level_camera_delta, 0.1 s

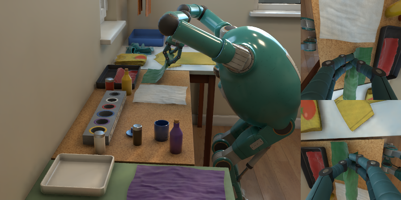R 123 535 2099, -25 97 2, 96 25 -8, 0, tips 0 -6 146, 12 3 147, -12 0 146. L 106 537 1892, -25 97 2, -96 -25 7, 0, tips 0 10 145, 12 -1 145, -12 -2 146. Base. Camera 663, 0 37 93, 100 0 0

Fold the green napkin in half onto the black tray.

R482479498500500508500t500514493i500488495m500492496 L483478499500500508501t500489495i500507497m500510495 B500500500
